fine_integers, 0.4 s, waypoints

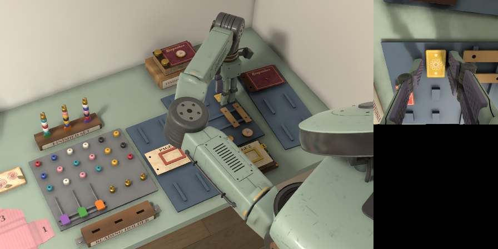R 713 -389 30, 0 0 -100, -93 37 0, 40. Base. Camera -27 692 1328, 42 -52 -74, -76 -64 2
71342,-38895,2987,17639,-25981,-33,3954,0,0,0

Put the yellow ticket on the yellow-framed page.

71266,-38959,2987,17636,-25977,-38,2553,-7,15,1
